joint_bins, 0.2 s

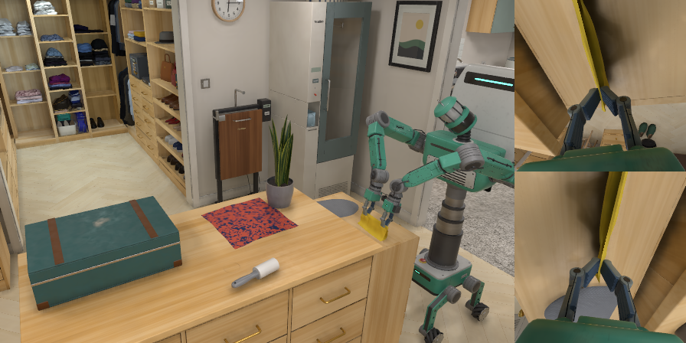R joints 121 9 38 97 -75 -41 -11, 562 -127 402, 26 -2 -96, 96 -9 27, 3. L joints 118 -4 42 84 -66 -43 -22, 573 12 405, 27 -2 -96, -96 9 -27, 3. Torso joints 241. Base. Camera 1990 1222 1465, -45 -80 -40, -87 49 0

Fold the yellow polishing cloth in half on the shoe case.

142 108 107 156 69 154 206 0 144 112 109 160 78 160 200 0 129 128 128 128
